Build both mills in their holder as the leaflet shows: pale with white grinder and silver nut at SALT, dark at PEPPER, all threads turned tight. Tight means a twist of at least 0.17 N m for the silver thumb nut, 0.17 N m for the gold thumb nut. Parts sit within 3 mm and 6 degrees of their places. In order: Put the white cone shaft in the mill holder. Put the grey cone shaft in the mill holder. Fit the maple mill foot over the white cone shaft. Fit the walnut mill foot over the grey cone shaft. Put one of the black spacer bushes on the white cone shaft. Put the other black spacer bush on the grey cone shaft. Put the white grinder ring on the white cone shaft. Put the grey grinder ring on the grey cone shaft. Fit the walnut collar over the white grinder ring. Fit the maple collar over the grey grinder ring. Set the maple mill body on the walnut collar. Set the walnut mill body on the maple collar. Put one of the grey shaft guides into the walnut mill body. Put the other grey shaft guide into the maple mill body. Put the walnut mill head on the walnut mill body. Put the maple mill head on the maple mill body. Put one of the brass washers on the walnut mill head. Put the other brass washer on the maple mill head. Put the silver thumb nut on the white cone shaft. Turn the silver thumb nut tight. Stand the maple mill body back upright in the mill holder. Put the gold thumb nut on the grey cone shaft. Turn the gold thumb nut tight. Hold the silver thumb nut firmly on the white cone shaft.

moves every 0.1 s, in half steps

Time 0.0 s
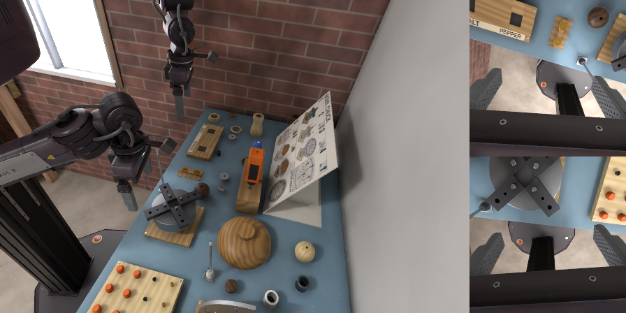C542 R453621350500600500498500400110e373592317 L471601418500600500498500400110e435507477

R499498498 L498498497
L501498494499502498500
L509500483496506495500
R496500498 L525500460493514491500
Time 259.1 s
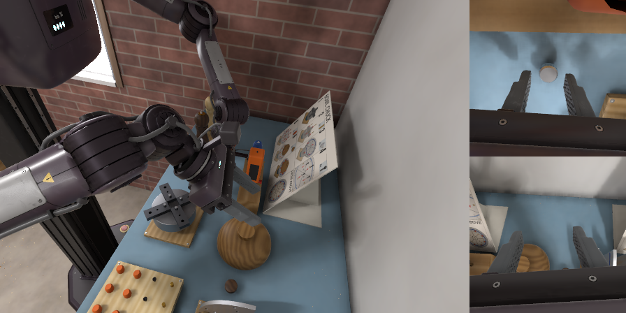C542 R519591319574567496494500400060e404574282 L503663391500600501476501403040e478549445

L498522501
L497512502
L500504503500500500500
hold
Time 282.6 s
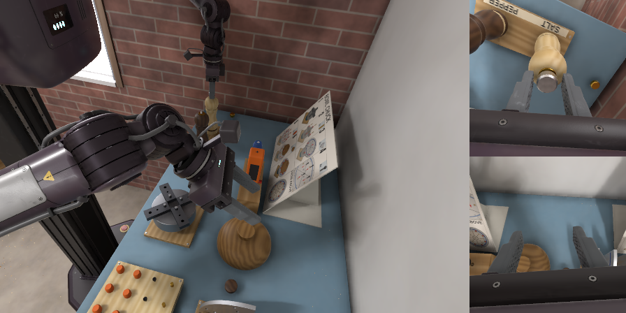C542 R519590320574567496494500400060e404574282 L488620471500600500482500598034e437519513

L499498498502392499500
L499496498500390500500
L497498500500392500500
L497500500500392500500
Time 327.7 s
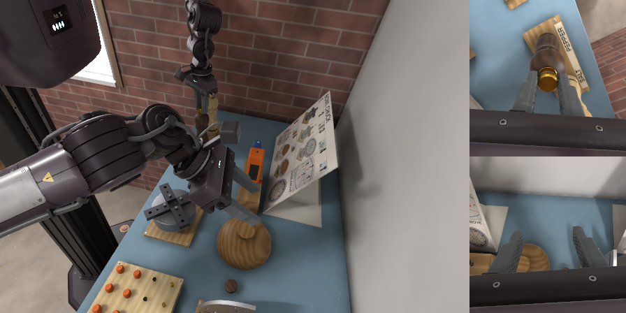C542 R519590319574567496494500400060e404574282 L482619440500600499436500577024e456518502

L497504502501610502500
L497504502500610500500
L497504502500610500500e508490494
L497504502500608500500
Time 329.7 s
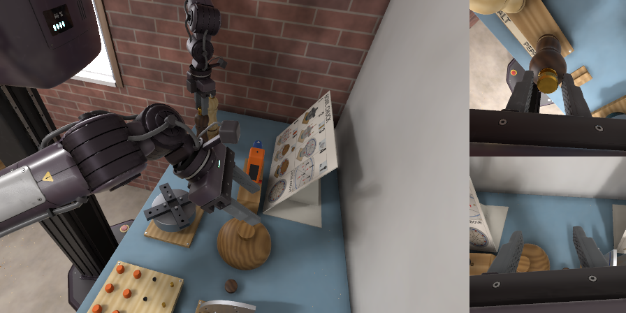C542 R519590320574567496494500400060e404574282 L482619440501600501558500418034e460511499

hold
hold
L498498501499454498500
L497496500499408498500e498506504
L496498501500394500500
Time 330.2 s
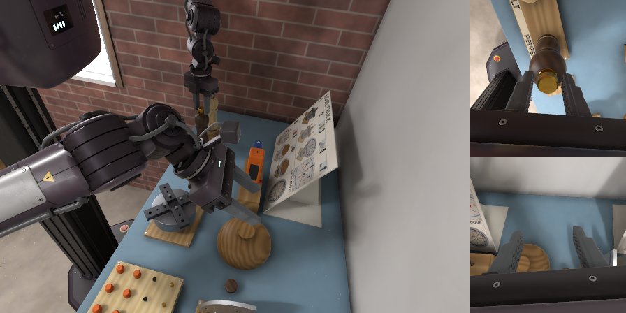C542 R519590320574567496494500400060e404574282 L482619440501600501582500443034e459512500

L497498500500392500500
L497498500500390500500
L498500501500390500500e498508501
L498500501499392498500
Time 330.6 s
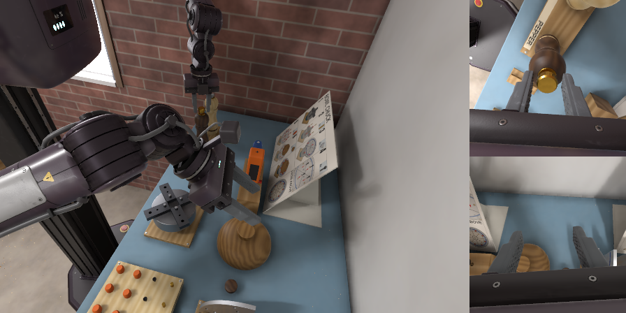C542 R519590320574567496494500400060e404574282 L482619440499600501594500533034e458514500

L497498500500392497500
L497498500502392499500
L497500500500392500500e502506499
L497500500500392500500
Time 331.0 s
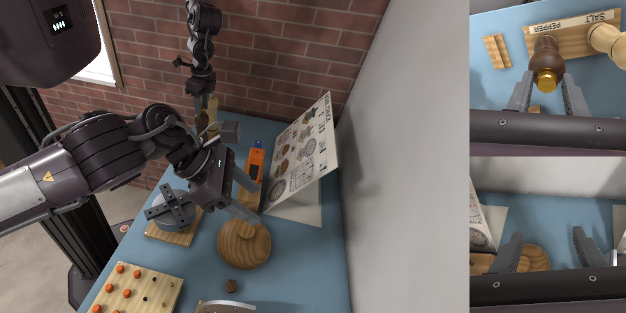C542 R519590320574567496494500400060e404574282 L481619440499600501538500592034e457517501

L499498498500392500500
L497498500499392498500
L497500500499392498500e497504502
L498500501500392500500
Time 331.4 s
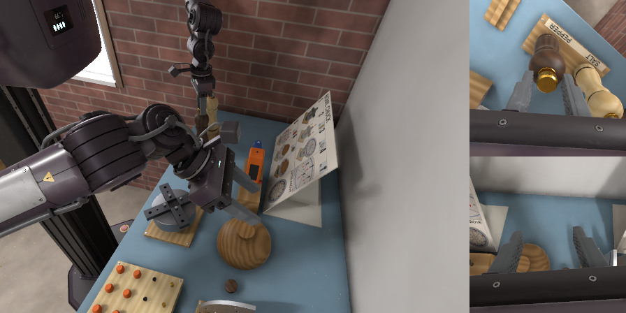C542 R519590320574567496495500400060e404574282 L481619440500600499457500590034e456519502

L500498500502392499500
L499498498502392499500
L497500500500392500500
L497500500500392500500e498506501
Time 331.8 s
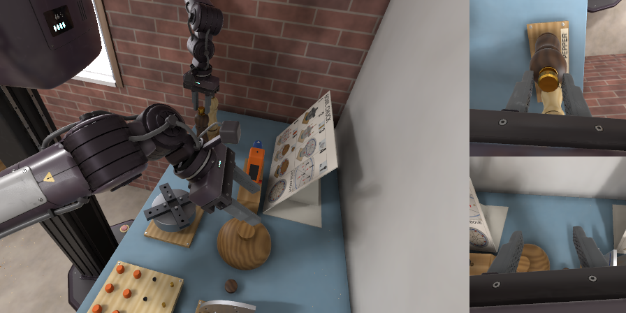C542 R519590320574567496494500400060e404575283 L482619440500600500404500529034e455521503

L497498500500392500500
L497498500500392500500
L498500501500390500500e498506501
L498500501499392498500
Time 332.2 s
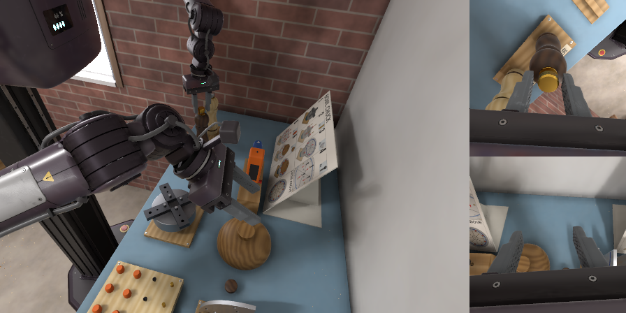C542 R519590320574567496494500400060e404574282 L482619440500600500415500448034e454522503

L499498498500392497500
L497498500500392500500
L497500500500392500493e503502498
L497500500500392500500
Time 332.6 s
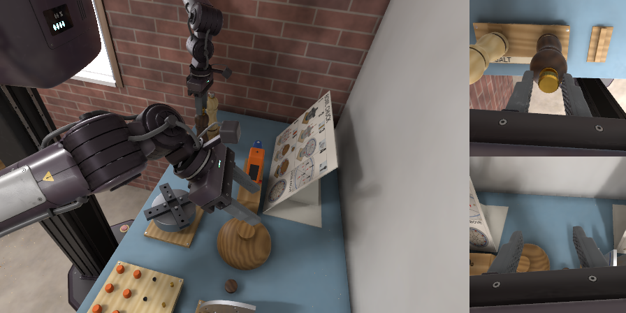C542 R519590320574567496494500400060e404574282 L482619440501600500482500402034e454524503

L499498498500400500500
L498498501500438500500
L497498500500486500500
L497498500500542500493
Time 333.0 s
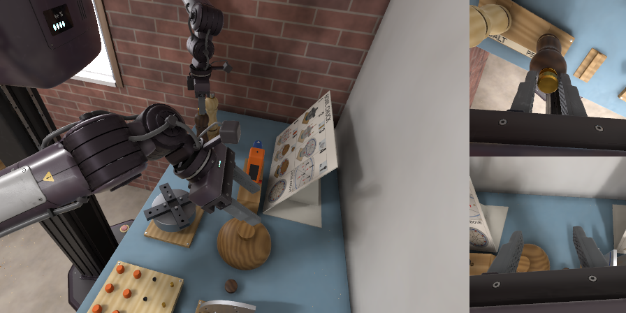C542 R519590320574567496494500400060e404574282 L482619440500600501513501401025e454525503

L497500500500588500500e504492499
L497500500500606500493
L497500500500608500500
L498500501500610500500e503490498
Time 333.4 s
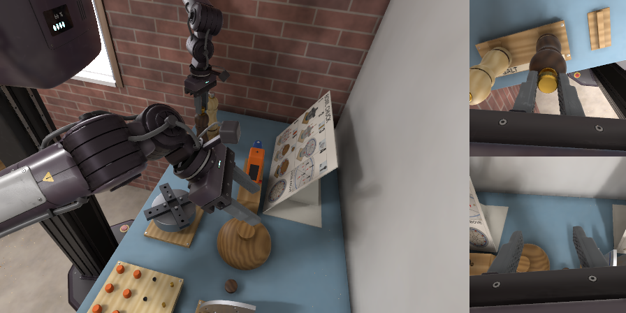C542 R519590320574567496494500400060e404574282 L482619440501600500438500422024e454524503

L498500501500608500500
L497500500500608500500
L497500500500608500500
L498500501501608502500e509490495
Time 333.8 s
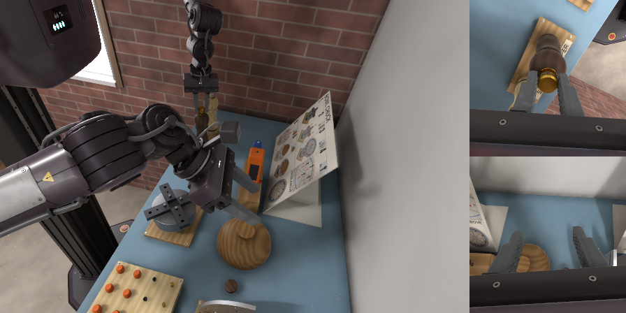C542 R519590320574567496494500400060e404574282 L481619440500600499400500494024e454522503

L498500501501608502500
L498500501500610500500
L496500501500608500500
L496500501500608500500e509488493
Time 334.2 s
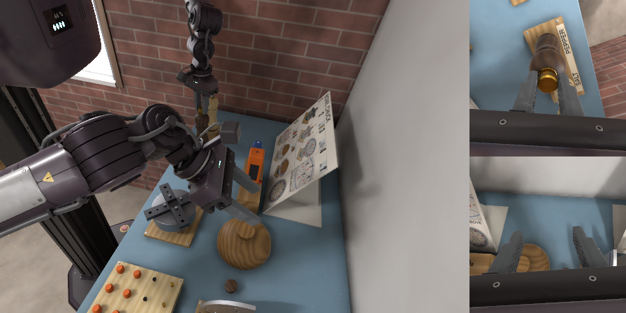C542 R519590319574567496494500400060e404574282 L481619440500600499429500570024e455521503

L498500501501608502500
L498500501501608502500
L498500501500608500500
L498500501502608499500e509488493
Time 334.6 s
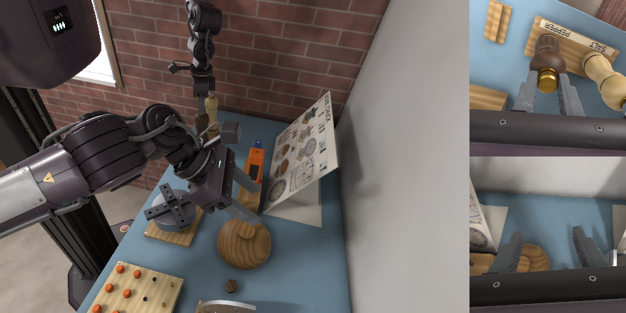C542 R519590319574567496494500400060e404575283 L481619440499600500505500600024e456519502

L498500501502608499500
L498500501502610499500
L498500501500608500500
L498500501501608502500e509486493
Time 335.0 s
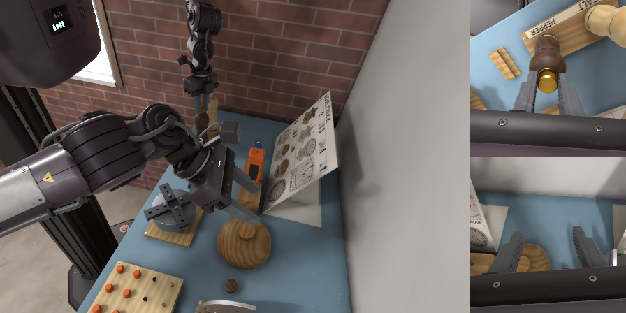C542 R519590320574567496494500400060e404574282 L481619440500600500577500563024e457516501

L498500501502608499500
L498500501500608500500
L498500501500608500500
L498500501500608500500e511486491
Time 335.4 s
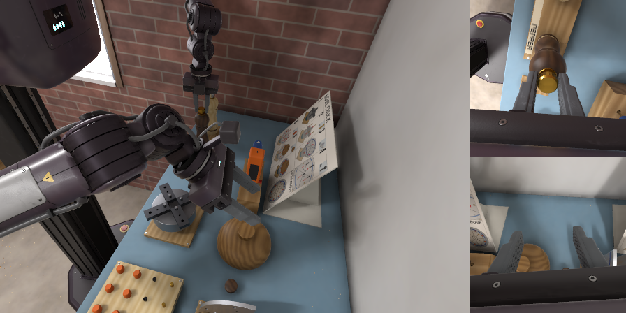C542 R519590320574567496494500400060e404574282 L481619440500600500599500485024e458514500

L498500501500608500510
L497500500502608499500
L497500500502602499500
L498500501501564502500
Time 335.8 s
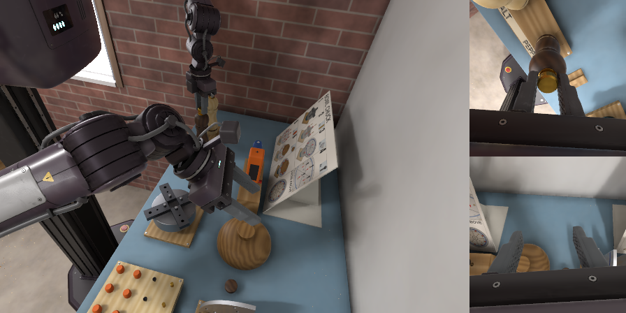C542 R519590320574567496494500400060e404574282 L482619440501600500561500420031e459511500

hold
L497500500500502500500
L497498500
hold
hold
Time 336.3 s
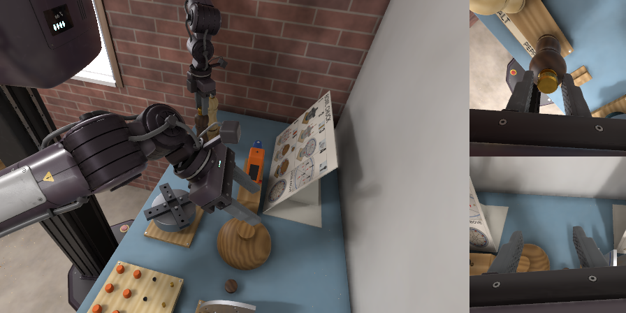C542 R519590320574567496494500400060e404574282 L482619440501600500558500418034e459511499

hold
L497500500500454500500e505500496
L497500500500406500500
L498498501500392500500
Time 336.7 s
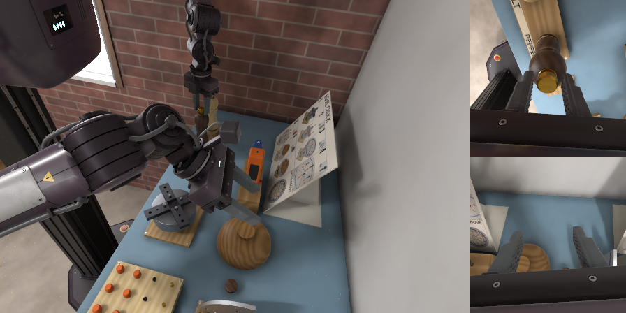C542 R519590320574567496494500400060e404574282 L481619440500600501588500452034e459512499

L498498501500392500500
L497500500500392497500e498508501
L497500500500392497500
L499498498500392500500
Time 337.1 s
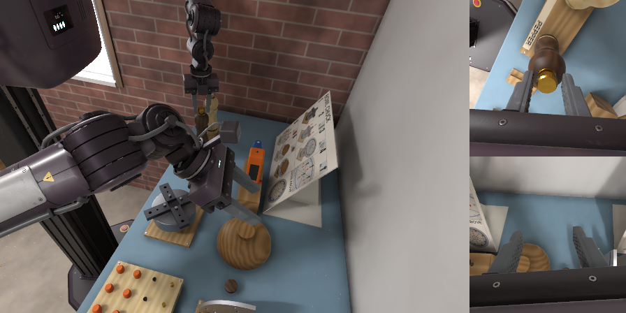C542 R519590320574567496494500400060e404574282 L481619440500600501594500533034e458514500

L497498500500392500500
L498500501500392500500e498508501
L497500500499392498500
L499498498500392497500
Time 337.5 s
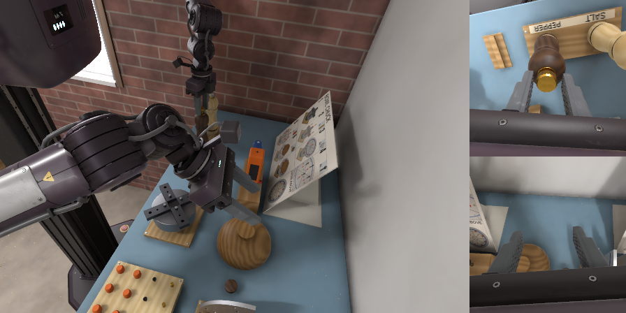C542 R519590320574567496494500400060e404574282 L481619440500600500539500592034e457517501

L497498500500392500500
L498498501500390500500e500504500
L497500500500392500500
L499500498500392500500
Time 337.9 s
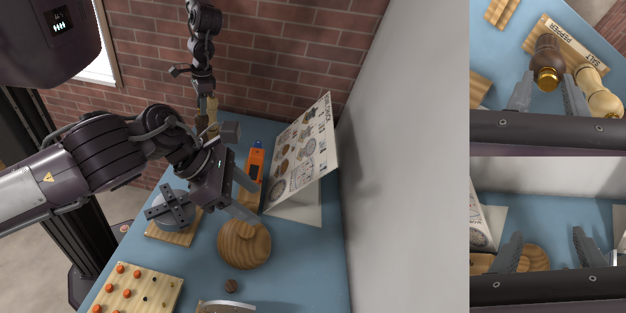C542 R519590320574567496494500400060e404575283 L481619440499600500457500590034e456519502

L497500500500392500500
L497498500502392499500
L497498500502392499500e500504500
L497500500500392500500
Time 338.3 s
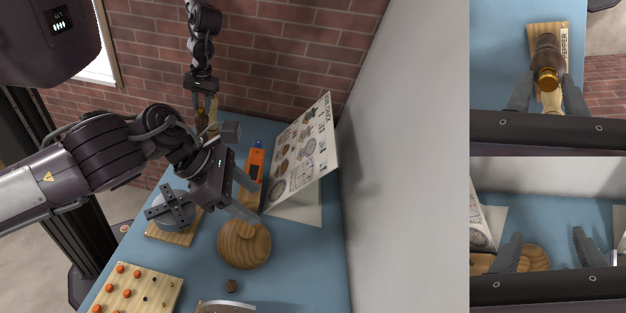C542 R519590320574567496494500400060e404574282 L481619440500600500404500529034e455521503

L500500500499392498500
L498498501500392500500
L497498500500392500500e502502499
L497500500500392500500
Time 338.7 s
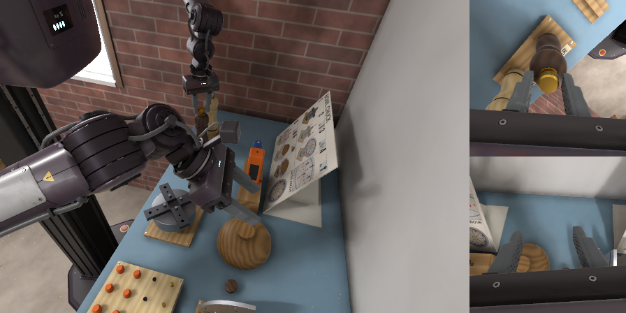C542 R519590320574567496494500400060e404574282 L482619440500600500415500448034e454523503

L499498498500392500500
L497498500500392500500
L497500500502392499493e502504499
L498500501502392499500
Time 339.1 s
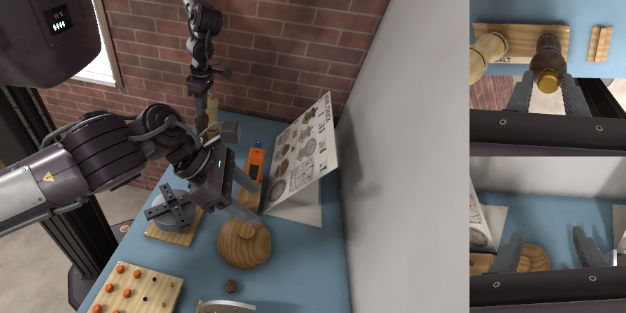C542 R519590320574567496494500400060e404574282 L482619440501600500481501402034e454524503

L497498500499400498500
L497498500499436498500
L497498500500486500500
L497500500500544500493
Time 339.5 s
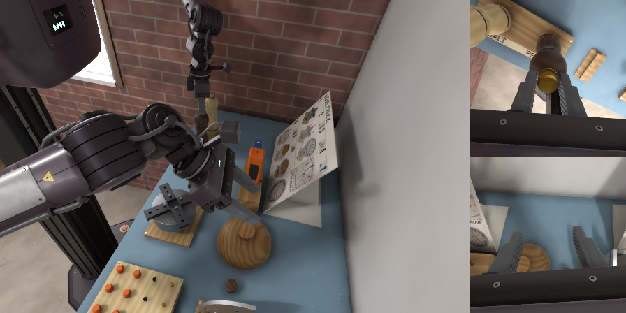C542 R519590320574567496494500400060e404574282 L481619440501600500512500401025e453525503

L500500500500588500500e504492499
L498500501500606500500
L497500500500608500500
L497500500501608502493e509490495
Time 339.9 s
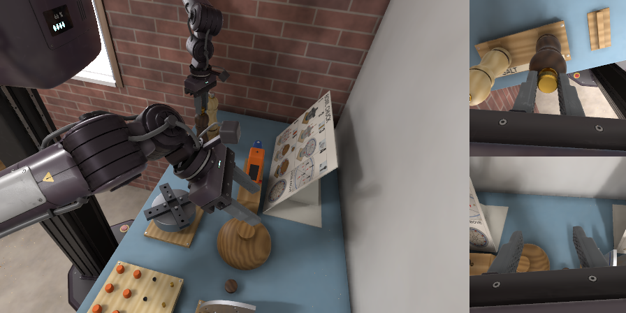C542 R519590320574567496494500400060e404575282 L481619440501600500438500422024e453524503

L497500500501608502504
L498500501500608500500
L498500501500608500500
L498500501500608500500e508488497
